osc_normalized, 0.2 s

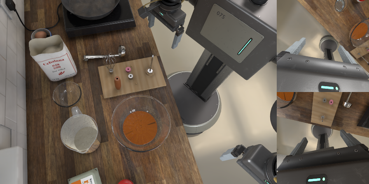R 360 -148 248, 0 2 -100, -7 -100 -2, 110. L 557 299 292, 0 0 -100, 0 -100 0, 110. Base. Camera 765 116 800, -31 -27 -91, -72 70 4

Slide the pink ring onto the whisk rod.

[0.061, -0.049, -0.079, 0.090, 0.025, -0.379, -0.27, 0.000, 0.000, 0.000, 0.000, 0.000, 0.000, -1.00, 0.000, 0.000, 0.000]
